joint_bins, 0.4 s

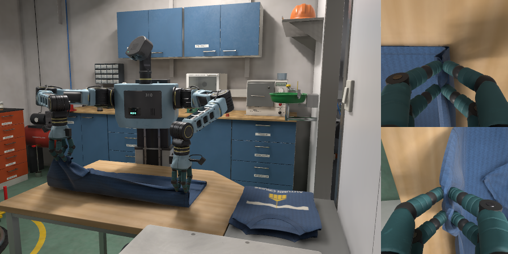R joints 96 50 -97 96 -87 88 60, 505 -234 166, 0 0 -100, -97 26 0, 0, tips 19 -5 132, 19 11 132, -19 14 130, -19 -2 131. L joints 93 44 -110 79 -84 73 23, 548 268 74, 0 0 -100, 98 -19 0, 0, tips 19 5 130, 19 -10 130, -19 -13 130, -19 3 130. Torso joints 713. Base. Camera 1684 451 493, -98 -13 -16, -13 99 0

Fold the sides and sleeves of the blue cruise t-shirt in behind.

128 128 128 128 128 128 128 1 128 128 128 128 128 128 128 128 128 128 128 128 124 115 131 106 132 130 119 0 128 128 128 128 128 128 128 128 128 128 128 128 128 116 130 128
